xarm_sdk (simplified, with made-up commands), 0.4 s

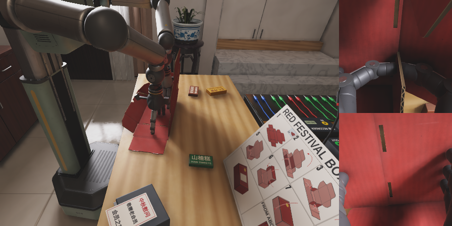R 465 -104 20, 0 1 -100, 1 100 1, 126, tips 0 -74 144, 23 71 147, 0 71 147, -23 71 147. L 479 110 19, 5 6 -100, 1 100 7, 0, tips 0 11 128, 23 -83 142, 0 -5 130, -23 -80 144. Base. Camera 618 -818 586, -10 81 -58, 99 15 3
right.set_servo_cartesian([465.0, -104.5, 20.5, 179.4, -0.1, 179.4])
right.set_gripper_position(850)
right.move_thumb(0.0, -74.3, 144.4)
right.move_index(23.0, 71.3, 147.2)
right.move_middle(0.0, 70.8, 146.8)
right.move_ring(-23.0, 71.1, 147.3)
left.set_servo_cartesian([478.7, 110.3, 19.3, 176.3, 2.8, 179.4])
left.set_gripper_position(0)
left.move_thumb(0.0, 11.3, 127.9)
left.move_index(23.0, -82.7, 142.4)
left.move_middle(0.0, -4.8, 129.6)
left.move_ring(-23.0, -80.4, 144.3)
base.move(0.0, 0.0, 0.0)

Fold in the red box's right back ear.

right.set_servo_cartesian([459.7, -143.2, 94.0, 179.8, 0.0, 179.3])
right.set_gripper_position(846)
right.move_thumb(0.0, -71.7, 144.9)
right.move_index(23.0, 70.6, 146.4)
right.move_middle(0.0, 71.2, 146.9)
right.move_ring(-23.0, 70.7, 146.4)
left.set_servo_cartesian([474.4, 110.6, 5.1, 170.9, 2.8, 179.1])
left.move_thumb(0.0, 1.9, 122.0)
left.move_index(23.0, -78.5, 144.9)
left.move_middle(0.0, 11.5, 118.7)
left.move_ring(-23.0, -80.0, 144.4)
base.move(0.1, -0.1, 0.0)
